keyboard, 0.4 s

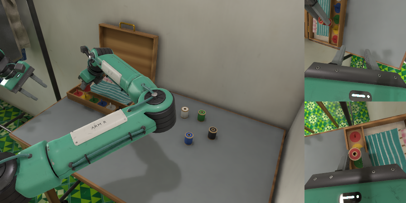R -292 579 876, -50 81 31, 54 0 84, 29. L -445 534 760, 44 86 27, -45 47 -76, 51. Base. Camera 676, 0 61 79, 100 0 0

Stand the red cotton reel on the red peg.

R> a23 f4 w16 q1 x4
